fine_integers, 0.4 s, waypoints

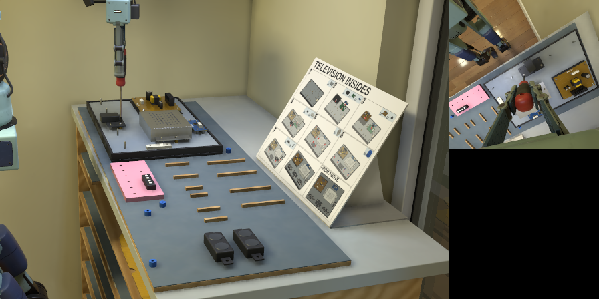R 382 216 209, 0 0 -100, 27 96 0, 30. Base. Camera 57 -1533 644, 32 88 -35, 95 -32 4
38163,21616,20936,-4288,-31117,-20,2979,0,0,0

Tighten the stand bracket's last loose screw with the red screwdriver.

38196,21608,19996,-4291,-31117,-22,1631,-2,7,0
